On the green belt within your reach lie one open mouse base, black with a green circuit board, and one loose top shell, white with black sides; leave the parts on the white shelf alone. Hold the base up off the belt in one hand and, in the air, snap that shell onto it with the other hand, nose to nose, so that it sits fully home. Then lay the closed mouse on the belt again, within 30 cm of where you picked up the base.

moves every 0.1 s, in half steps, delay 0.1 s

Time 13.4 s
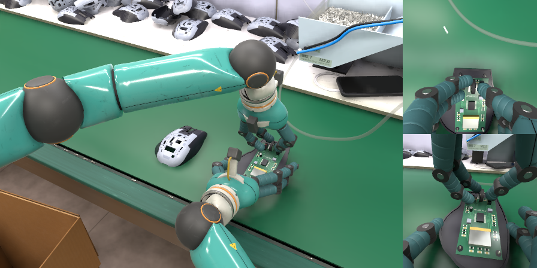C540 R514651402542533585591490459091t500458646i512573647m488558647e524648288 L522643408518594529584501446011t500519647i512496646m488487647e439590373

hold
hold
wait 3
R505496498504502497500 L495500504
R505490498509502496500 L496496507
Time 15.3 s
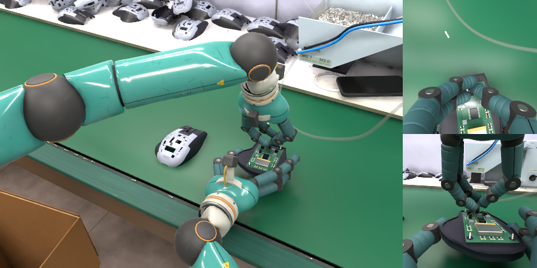C540 R514646401544513589590489457086t500463646i512573647m488559647e520653283 L523641409518594529584501446000t500512645i512501644m488494645e441589372

Lt500502500i500498500m500498500
Lt500502500i500497500m500496500
Lt500503500i500495501m500495501
Lt500507500i500487501m500489501
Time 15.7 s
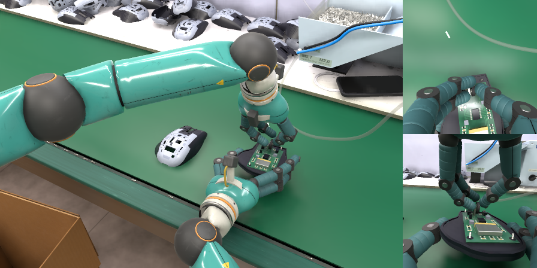C540 R514646401544513589590489457085t500463646i512573647m488559647e520653283 L522641410517594529584501447004t500516645i512498644m488492644e440589372

Lt500518500i500476502m500478502
Lt500528499i500469502m500466501
Lt500528500i500468501m500468501
Lt500526500i500469500m500467499
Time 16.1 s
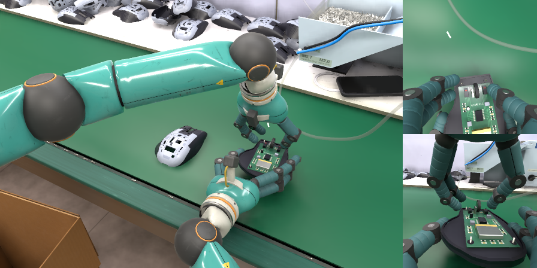C540 R514646401545513589589489457085t500465646i512573647m488560647e520653283 L522641410517594529585501447060t500542645i512468647m488462646e440589372

Lt500523501i500470500m500474500
Lt500525500i500471500m500476500
Lt500516500i500477499m500482500
Lt500510499i500486499
